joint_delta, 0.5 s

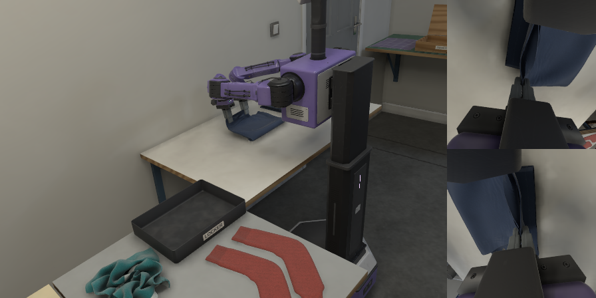R joints 79 18 92 67 -52 -111 -6, 545 -71 70, -22 3 -98, 98 1 -22, 7. L joints 89 15 76 65 -44 -101 -11, 546 63 70, -21 -1 -98, -98 0 21, 6. Torso joints 750. Base. Camera -802 1428 900, 64 -62 -46, -73 -68 -10

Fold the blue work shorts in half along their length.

R481413500317490506400497 L453414502312514478418498 B500500500
